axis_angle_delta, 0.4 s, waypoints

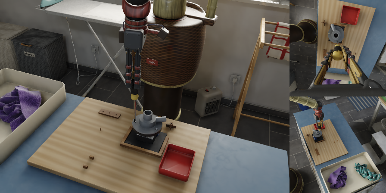R 627 122 284, 1 0 -100, 95 30 1, 31. Camera 1292 459 759, -74 -33 -59, -44 90 4

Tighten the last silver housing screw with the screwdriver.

position: -0.6 0.2 -0.4; rotation: 0.01 0.00 -1.00 56.1; gripper: 0.0
